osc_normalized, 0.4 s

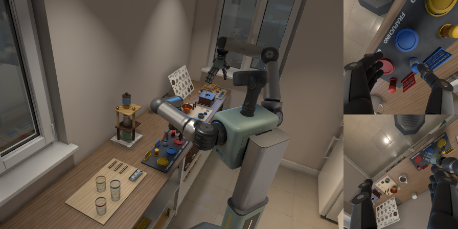R 525 -194 562, 0 0 -100, 0 100 0, 126, tips 0 -75 145, 23 74 147, 0 74 147, -23 74 147. L 571 79 113, 1 -2 -100, 38 92 -1, 78, tips 0 47 145, 23 -47 147, 0 -48 147, -23 -48 147. Base. Camera -645 906 1198, 72 -47 -52, -50 -86 9

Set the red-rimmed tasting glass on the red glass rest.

[0.000, 0.000, 0.000, 0.000, 0.000, 0.000, -1.00, 0.000, 0.000, 0.000, 0.000, 0.000, 0.000, 0.000, 0.000, 0.000, 0.000, 0.000, 0.000, -0.303, 0.601, 0.093, -0.025, -0.052, 0.268, -0.19, 0.000, -0.005, 0.001, 0.000, 0.005, 0.000, 0.000, 0.008, -0.002, 0.000, 0.008, -0.002, 0.000, 0.000, 0.000]
